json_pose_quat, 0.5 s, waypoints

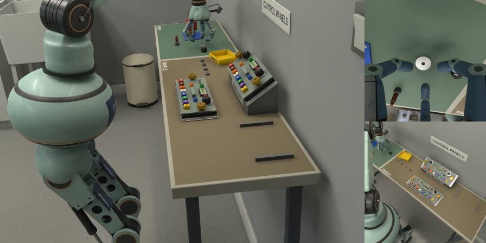R 425 479 29, 0 0 -100, -26 -97 0, 50, tips 0 -33 134, 28 16 134, -29 17 134. Base. Camera 231 -1361 542, 4 90 -43, 99 -8 -7
{"arm": {"position": [0.425, 0.479, 0.029], "rotation": [0.000, -0.991, 0.132, -0.001], "gripper": 0.050, "thumb": [0.000, -0.033, 0.134], "index": [0.028, 0.016, 0.134], "middle": [-0.029, 0.017, 0.134]}, "base": [0.000, 0.000, 0.000]}

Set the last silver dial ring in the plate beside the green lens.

{"arm": {"position": [0.430, 0.485, 0.000], "rotation": [-0.001, -0.990, 0.143, -0.001], "gripper": 0.051, "index": [0.029, 0.016, 0.134]}}
